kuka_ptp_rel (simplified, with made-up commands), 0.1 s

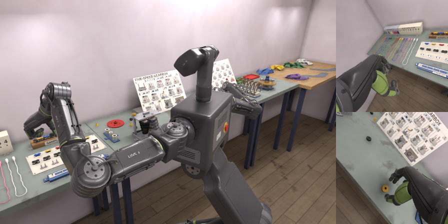R joints 131 130 -110 88 88 -72 -40, 215 -661 53, 1 1 -100, 100 -3 1, 42, tips 15 18 125, 24 75 125, 6 75 126, -10 40 66, -21 40 59. L joints 100 79 -66 104 75 -93 55, 457 432 321, 9 -15 -98, -86 -51 0, 23, tips 17 -20 107, 16 -73 108, 6 -44 74, -10 -40 66, -22 -39 60. Torso joints 392. Base. Camera -314 852 769, 46 -78 -42, -86 -50 -1

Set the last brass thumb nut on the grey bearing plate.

R: PTP_REL {A1 -0.03, A2 0.01, A3 -0.04, A4 0.17, A5 -0.04, A6 0.06, A7 0.17}
R: GRIP(41.9)
L: GRIP(23.3)
